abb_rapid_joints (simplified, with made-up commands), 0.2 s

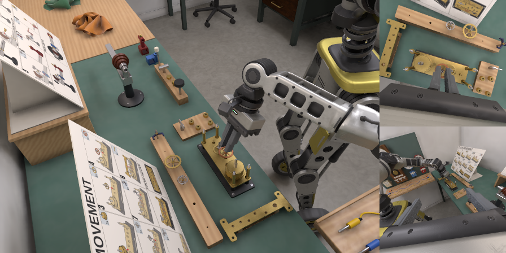R joints 46 44 -19 105 -60 83 -44, 411 -125 1195, -6 93 -35, 100 7 1, 110. L joints 31 62 -41 119 -136 89 73, 429 329 934, 34 19 -92, 48 -88 0, 11. Torso joints 475. Base. Camera 505 816 1536, 2 -68 -73, -100 4 -6
T_ROB_R: MoveAbsJ [46.4,43.9,-18.9,105.0,-60.2,83.3,-43.7], v10, fine, tool0;
T_ROB_R: g_MoveTo 110.0;
T_ROB_L: MoveAbsJ [30.9,62.1,-41.3,119.3,-136.4,88.9,72.6], v10, fine, tool0;
T_ROB_L: g_MoveTo 10.7;
Set_torso [475.0];
Set_base [0.0,0.0,0.0];

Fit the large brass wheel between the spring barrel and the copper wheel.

T_ROB_L: MoveAbsJ [33.4,62.1,-40.1,120.0,-134.0,91.8,71.8], v150, fine, tool0;
Set_base [-0.2,0.0,0.0];
